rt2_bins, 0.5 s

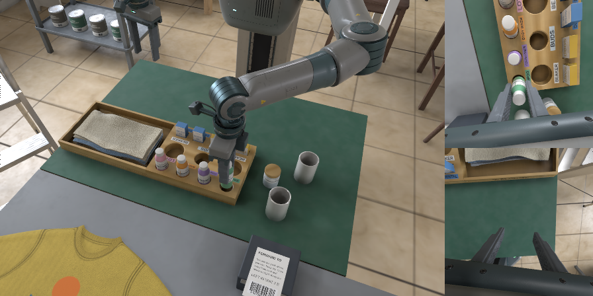R 428 -262 928, 0 0 -100, -18 -98 0, 66. L 735 148 858, -1 0 -100, -100 -4 1, 31. Camera 1239 329 1579, -61 -24 -76, -38 92 2

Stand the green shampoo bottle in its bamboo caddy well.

0 128 128 128 128 128 128 123 129 129 126 128 128 128 198
